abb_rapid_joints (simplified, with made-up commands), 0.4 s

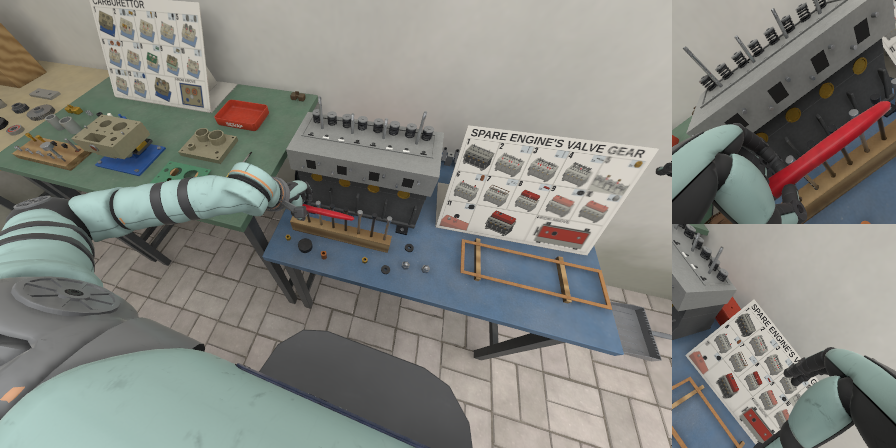R joints 77 102 -61 121 107 -67 51, 456 -327 1119, 0 0 -100, 98 21 0, 81, tips 13 -10 103, 18 89 104, 3 90 105. L joints 27 67 -40 132 56 -80 99, 414 222 901, 0 -21 -98, -100 -9 2, 4, tips 15 -27 89, 15 -49 91, 5 -38 52. Torso joints 275. Base. Head 20 52. Camera 110 25 1389, 50 21 -84, 34 -94 -3
T_ROB_R: MoveAbsJ [77.0,101.6,-60.7,121.0,107.0,-67.5,51.2], v10, fine, tool0;
T_ROB_R: g_MoveTo 80.6;
T_ROB_R: Set_thumb [12.7,-10.4,103.3];
T_ROB_R: Set_index [17.8,89.1,104.2];
T_ROB_R: Set_middle [3.4,89.6,105.2];
T_ROB_L: MoveAbsJ [27.3,67.2,-39.7,131.6,55.8,-80.1,98.9], v10, fine, tool0;
T_ROB_L: g_MoveTo 3.6;
T_ROB_L: Set_thumb [14.7,-27.3,89.5];
T_ROB_L: Set_index [15.3,-49.5,90.6];
T_ROB_L: Set_middle [5.4,-37.7,52.2];
Set_torso [274.7];
Set_base [0.0,0.0,0.0];
Set_head [19.8,52.0];

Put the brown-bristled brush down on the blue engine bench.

T_ROB_R: MoveAbsJ [77.0,101.6,-60.7,121.0,107.0,-67.4,51.2], v10, fine, tool0;
T_ROB_R: Set_thumb [12.6,-10.2,103.3];
T_ROB_R: Set_index [17.8,89.0,104.3];
T_ROB_R: Set_middle [3.4,89.4,105.3];
T_ROB_L: MoveAbsJ [22.1,52.0,-48.0,125.1,37.1,-82.7,103.3], v300, fine, tool0;
T_ROB_L: g_MoveTo 0.0;
T_ROB_L: Set_thumb [16.9,-45.8,78.1];
T_ROB_L: Set_index [19.0,-33.2,80.2];
T_ROB_L: Set_middle [5.4,-37.7,52.3];
Set_base [0.0,-0.1,0.0];
